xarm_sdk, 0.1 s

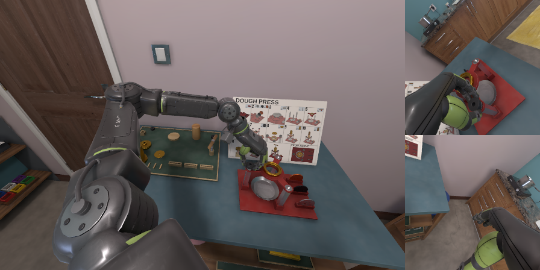R 423 -295 252, 0 0 -100, 100 0 0, 96, tips 15 -12 123, 21 106 124, 4 106 125, -13 107 122, -28 104 102. L 442 246 152, 0 1 -100, -55 84 1, 19, tips 16 -30 124, 24 -64 125, 7 -63 125, -10 -42 56, -22 -41 51. Base. Head 51 38. Camera 76 67 576, 50 61 -62, 77 -63 0
right.set_servo_cartesian([422.7, -294.8, 251.9, -179.9, 0.0, 90.0])
right.set_gripper_position(850)
right.move_thumb(15.0, -12.0, 123.1)
right.move_index(21.1, 105.6, 124.2)
right.move_middle(4.0, 106.3, 125.3)
right.move_ring(-12.5, 106.7, 121.6)
right.move_little(-28.1, 104.4, 102.2)
left.set_servo_cartesian([442.2, 245.8, 152.3, 179.5, 0.3, -146.8])
left.set_gripper_position(165)
left.move_thumb(15.8, -30.0, 124.1)
left.move_index(24.2, -63.9, 125.5)
left.move_middle(6.6, -63.3, 124.7)
left.move_ring(-9.7, -42.1, 56.0)
left.move_little(-21.7, -41.0, 51.2)
base.move(0.0, 0.0, 0.0)
head.move(50.8, 38.1)

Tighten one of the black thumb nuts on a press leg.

right.set_servo_cartesian([422.7, -294.8, 251.2, -179.9, -0.1, 90.0])
left.set_servo_cartesian([442.5, 246.1, 152.2, 179.8, -0.2, -168.1])
left.set_gripper_position(33)
left.move_thumb(16.7, -44.5, 120.0)
left.move_index(22.5, -54.0, 122.5)
left.move_middle(6.3, -58.1, 122.6)
left.move_ring(-9.8, -42.3, 55.6)
left.move_little(-21.3, -41.0, 51.5)
base.move(-0.2, 0.2, 0.0)
